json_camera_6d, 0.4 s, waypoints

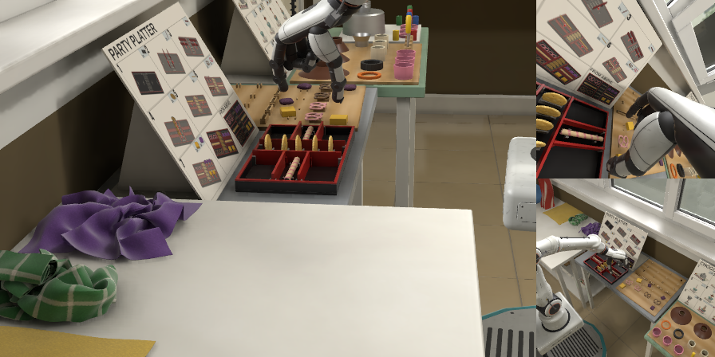R 80 -175 1687, 12 82 56, -84 -22 49, 68, tips 21 6 177, 21 127 178, 8 62 105, -14 57 93, -30 55 85. Base. Camera 1266, -4 -93 -35
{"arm": {"position": [0.080, -0.175, 1.687], "rotation": [-0.525, 0.533, -0.664, -0.842, -0.215, 0.494], "gripper": 0.068, "thumb": [0.021, 0.006, 0.177], "index": [0.021, 0.127, 0.178], "middle": [0.008, 0.062, 0.105], "ring": [-0.014, 0.057, 0.093], "little": [-0.030, 0.055, 0.085]}, "base": [0.000, 0.000, 0.000]}

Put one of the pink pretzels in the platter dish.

{"arm": {"position": [0.082, -0.182, 1.707], "rotation": [-0.748, 0.413, -0.520, -0.652, -0.309, 0.693], "gripper": 0.041, "thumb": [0.021, 0.025, 0.177], "index": [0.021, 0.106, 0.178], "middle": [0.009, 0.061, 0.104], "ring": [-0.014, 0.057, 0.093], "little": [-0.030, 0.055, 0.084]}, "base": [0.000, -0.001, 0.000]}
